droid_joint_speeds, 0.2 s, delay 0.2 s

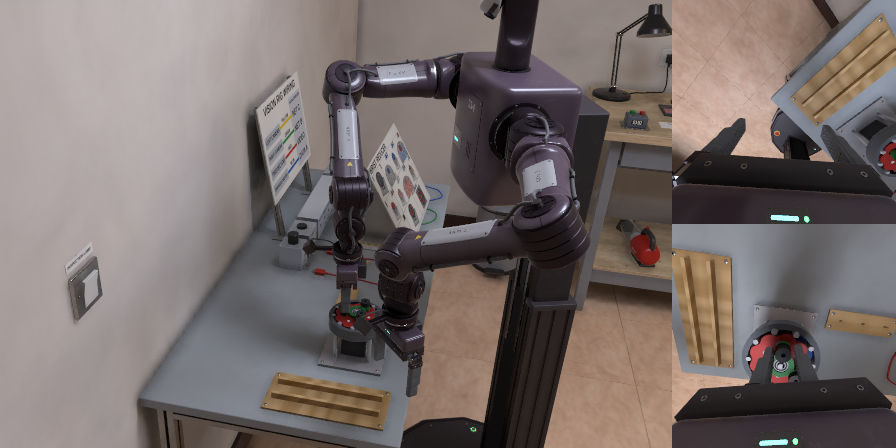R joints 91 -1 -127 91 -53 1 9, 385 31 138, -1 1 -100, -12 -99 0, 29. L joints 89 76 -120 120 -62 -15 -29, 328 322 171, -1 -1 -100, 36 -93 0, 109. Torso joints 879. Base. Camera 608 1370 1069, -13 -87 -47, -99 13 3

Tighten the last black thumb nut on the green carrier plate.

[0.06, 0.02, -0.03, 0.05, 0.06, 0.02, -2.04, 0.74, 0.04, 0.02, 0.02, 0.03, -0.05, 0.02, 0.02, 0.01, -0.015, 0.000, 0.000, 0.00]
